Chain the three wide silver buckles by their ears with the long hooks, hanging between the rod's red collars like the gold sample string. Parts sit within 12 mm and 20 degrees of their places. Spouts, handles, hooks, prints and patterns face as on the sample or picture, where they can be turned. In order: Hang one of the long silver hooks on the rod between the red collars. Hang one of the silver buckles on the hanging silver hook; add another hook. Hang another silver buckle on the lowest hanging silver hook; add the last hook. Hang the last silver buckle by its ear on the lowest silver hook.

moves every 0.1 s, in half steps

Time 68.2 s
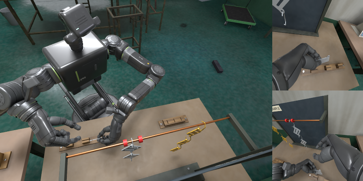C553 R452614292569571517524500403010t515529624i516564625m507544574r490540566l479539559e346619292 L462670305419559494470467590000t515461624i521447626m504447625r487453621l472451609e533648396

L614490506517490536500
L613492506516488538500
L611490505517488536500
L604490494518488534500
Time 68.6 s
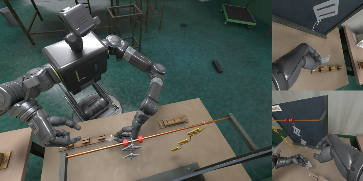C553 R452614292569571517524500403010t515529624i516564625m507544574r490540566l479539559e346619292 L483667305408538493473451583000t515461624i521447626m504447625r487453621l472451609e537652405

L596488481518488532500
L580486465519488530500
L565484455520486528500e483484458
L546486459516488521500
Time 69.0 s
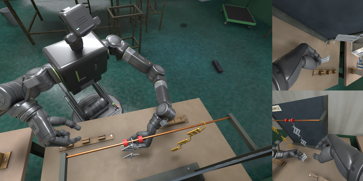C553 R452614291569571517524500403010t515529624i516564625m507544574r490540566l479539559e346619292 L498664298403521489478436573000t515461624i521447626m504447625r487453621l472451609e535652402

L531490471511492512500
L515494486504496506500
hold
hold
L499498502
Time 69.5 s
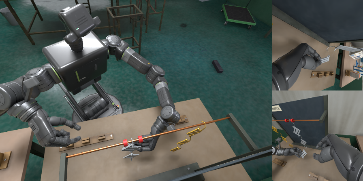C553 R452614292569571517524500403010t515529624i516564625m507544574r490540566l479539559e346619292 L501664295402517487478433571000t515461624i521447626m504447625r487453621l472451609e534650398

hold
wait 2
L501498498500498500500
L500498494
L500500487499494497500
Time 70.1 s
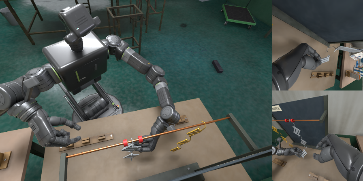C553 R452614292569571517524500403010t515529624i516564625m507544574r490540566l479539559e346619292 L501664294403517486478433570000t515461624i521447626m504447625r487453621l472451609e533650397

L499500485497492497500
L500504483
L501506485498496499500
L502510488
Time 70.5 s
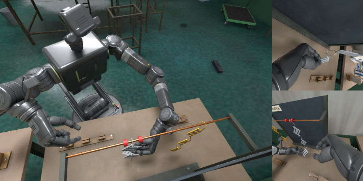C553 R452614292569571517524500403010t515529624i516564625m507544574r490540566l479539559e346619292 L501665290403519482474434570000t515461624i521447626m504447625r487453621l472451609e532650395

L503510491498498499500
L503510491492500497500
L503508491486500497500
L504506489480500495500
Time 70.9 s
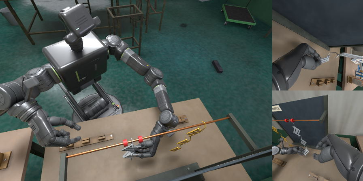C553 R452614291569571517524500403010t515529624i516564625m507544574r490540566l479539559e346619292 L501667288404519481473436572000t515461624i521447626m504447625r487453621l472451609e531652394

L505506487477500494500
L505506487471502492500
L504504489469502491500
L504504489465502492500
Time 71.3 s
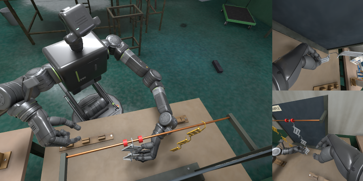C553 R452614292569571517524500403010t515529624i516564625m507544574r490540566l479539559e346619292 L502669285404520479471452583000t515461624i521447626m504447625r487453621l472451609e529656394

L504502489463502491500
L504504489461502491500
L503502491461502491500
L503502491463500491500
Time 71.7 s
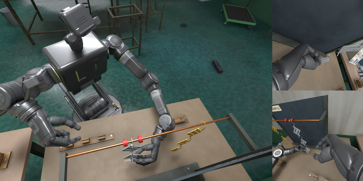C553 R452614292569571517524500403010t515529624i516564625m507544574r490540566l479539559e346619292 L503670282405520475470476592000t515461624i521447626m504447625r487453621l472451609e525663394

L501502492467500492500
L500500494475500493500
L501500496482502496500
L501498498490502499500
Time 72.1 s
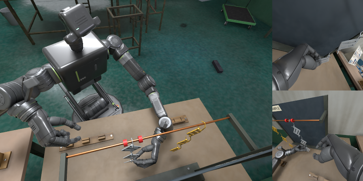C553 R452614292569571517524500403010t515529624i516564625m507544574r490540566l479539559e346619292 L504671280406520472470494595000t515461624i521447626m504447625r487453621l472451609e522667393

hold
hold
L501496504
hold
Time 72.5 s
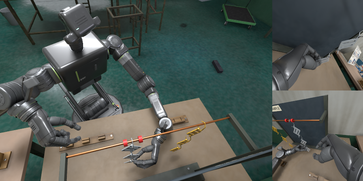C553 R452614292569571517524500403010t515529624i516564625m507544574r490540566l479539559e346619292 L504671280406519472471496595000t515461624i521447626m504447625r487453621l472451609e521667392

hold
hold
hold
hold
Lt501496499i500503499m500501499
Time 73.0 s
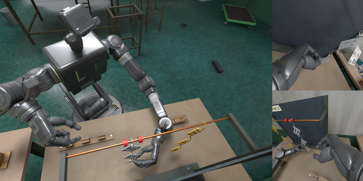C553 R452614292569571517524500403010t515529624i516564625m507544574r490540566l479539559e346619292 L504671280406519472471495595000t515461624i521447626m504447625r487453621l472451609e521667392

Lt500501500i500501500m500501500
Li500499500m500499500r500499500l500499500
Lt500501500i500498500m500498500r500498500l500498500
Lt500502500i500497500m500497500r500497500l500497500
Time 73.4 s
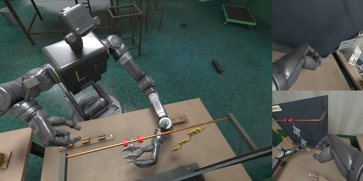C553 R452614292569571517524500403010t515529624i516564625m507544574r490540566l479539559e346619292 L504671280406519472471495595001t515463625i521446626m504446625r487452621l472450609e521667392

Lt500503500i500497500m500497500r500496500l500496500
Lt500508500i500491500m500491500r500487501l500490500
Li500491500l500487500
Lr501492500l500490500
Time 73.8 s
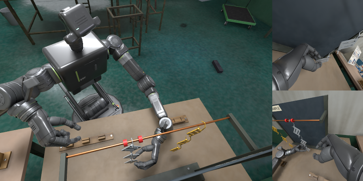C553 R452614292569571517524500403010t515529624i516564625m507544574r490540566l479539559e346619292 L504671280406519472471495595016t515469625i521438626m504438625r487441622l472440609e521667392

Lr500494500l500493500
hold
Lr500497500
hold
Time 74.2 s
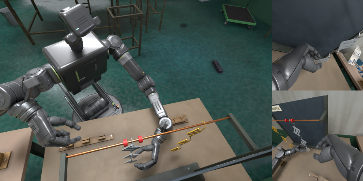C553 R452614292569571517524500403010t515529624i516564625m507544574r490540566l479539559e346619292 L504671280406519472471495595020t515471625i521435626m503436625r487436622l472433609e521667392

hold
hold
L504498506500496500500t500505500i500496500m501495500r500495500l501495500
L512498508500490500500t500510500i500490500m501489500r500490500l501489500e514504520
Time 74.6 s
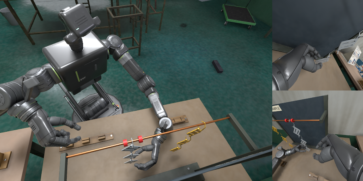C553 R452614291569571517524500403010t515529624i516564625m507544574r490540566l479539559e346619292 L504670280406519471470495595022t515472625i521435626m504435625r488434622l472432609e521667393

L523498514500480500500t500511500i500489500m500488500r500490500l500488500
L529496519500474500500r500492500
L532498528500470500500l500497500
L527496537498472499500m500499500
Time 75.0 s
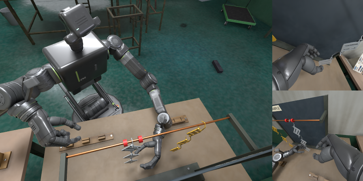C553 R452614292569571517524500403010t515529624i516564625m507544574r490540566l479539559e346619292 L509670283412520458456495590043t515482625i521424626m504423625r488423622l472421609e526670402

L513498553498480499500
L500496568500488500500
L492494584
L488488593e533492594
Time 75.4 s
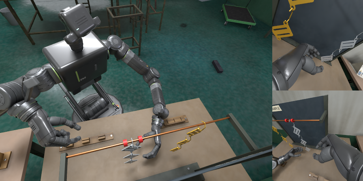C553 R452614292569571517524500403010t515529624i516564625m507544574r490540566l479539559e346619292 L510670294417520449447496584044t515483625i521424626m504423625r488423622l472421609e533671417

L488480600e532486596
L489474598e527480592
L491476580
L493482555
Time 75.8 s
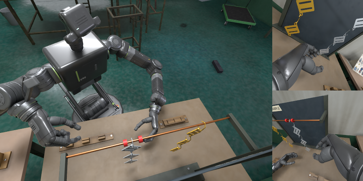C553 R452614292569571517524500403010t515529624i516564625m507544574r490540566l479539559e345619292 L508667311417520448447496584044t515483625i521424626m504423625r488423622l472421609e538668435

L496488528
hold
hold
L499498502
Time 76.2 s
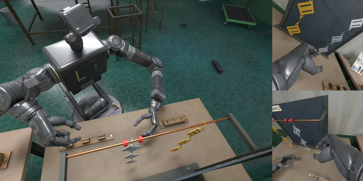C553 R452614291569571517524500403010t515529624i516564625m507544574r490540566l479539559e345619292 L508665315416520449447495585044t515483625i521424626m504423625r488423622l472421609e539667438

hold
hold
hold
hold
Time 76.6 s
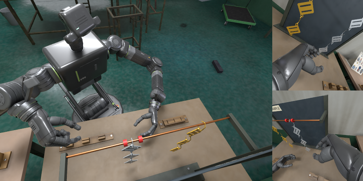C553 R452614292569571517524500403010t515529624i516564625m507544574r490540566l479539559e345619292 L508665315416520449447495585044t515483625i521424626m504423625r488423622l472421609e539667438

hold
hold
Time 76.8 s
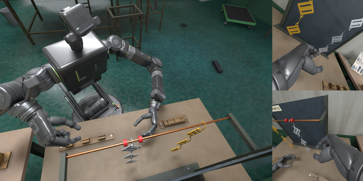C553 R452614292569571517524500403010t515529624i516564625m507544574r490540566l479539559e345619292 L508665315416520449447495585044t515483625i521424626m504423625r488423622l472421609e539667438

hold
L499498502
done
